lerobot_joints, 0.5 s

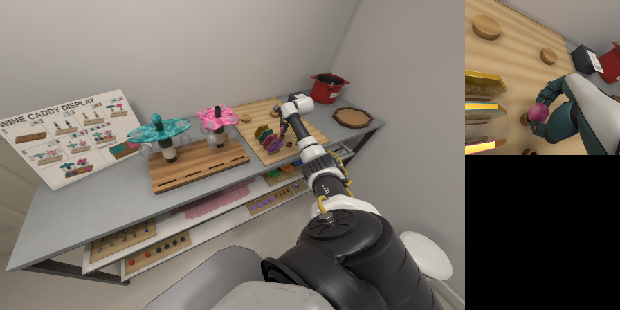R joints 33 51 59 31 -62 18, 490 -693 81, 0 -1 -100, 77 -64 1, 28, tips 15 25 124, 24 68 125, 6 69 125, -10 42 56, -22 42 51. Torso joints 323. Base. Head -35 45. Camera 83 -53 622, 54 -40 -74, -57 -82 3
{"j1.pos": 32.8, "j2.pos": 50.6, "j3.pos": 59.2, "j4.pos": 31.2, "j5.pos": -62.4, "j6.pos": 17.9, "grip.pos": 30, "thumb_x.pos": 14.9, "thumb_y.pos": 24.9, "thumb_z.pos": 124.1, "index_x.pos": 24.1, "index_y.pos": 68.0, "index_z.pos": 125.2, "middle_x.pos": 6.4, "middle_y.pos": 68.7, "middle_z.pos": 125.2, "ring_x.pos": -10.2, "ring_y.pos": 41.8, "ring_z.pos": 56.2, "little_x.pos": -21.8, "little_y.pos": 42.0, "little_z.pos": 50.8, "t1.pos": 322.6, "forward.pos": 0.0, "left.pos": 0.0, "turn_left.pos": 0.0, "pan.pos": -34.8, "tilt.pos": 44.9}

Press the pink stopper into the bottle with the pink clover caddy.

{"j1.pos": 36.8, "j2.pos": 48.5, "j3.pos": 76.9, "j4.pos": 25.6, "j5.pos": -81.3, "j6.pos": 26.1, "grip.pos": 14, "thumb_x.pos": 16.4, "thumb_y.pos": 46.5, "thumb_z.pos": 118.0, "index_x.pos": 22.5, "index_y.pos": 57.9, "index_z.pos": 123.0, "middle_x.pos": 6.0, "middle_y.pos": 58.2, "middle_z.pos": 121.8, "ring_x.pos": -10.5, "ring_y.pos": 42.1, "ring_z.pos": 56.0, "little_x.pos": -21.4, "little_y.pos": 42.0, "little_z.pos": 50.7, "t1.pos": 322.6, "forward.pos": 0.0, "left.pos": 0.1, "turn_left.pos": 0.0, "pan.pos": -34.8, "tilt.pos": 44.9}
